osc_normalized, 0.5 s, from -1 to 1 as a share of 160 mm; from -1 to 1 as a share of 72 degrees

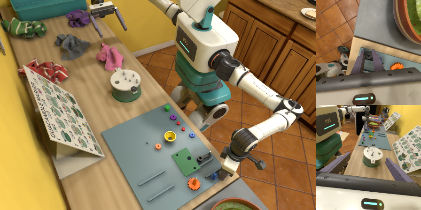R 464 -215 242, -16 89 -43, 98 17 0, 128. L 250 608 25, 0 0 -100, 83 56 0, 25. Base. Camera 696 851 893, -29 -59 -75, -92 39 6

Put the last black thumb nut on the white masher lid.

[0.000, 0.000, 0.000, 0.000, 0.000, 0.000, -1.00, 0.145, -0.421, 0.455, -0.006, 0.001, 0.189, 1.00, 0.000, 0.000, 0.000]
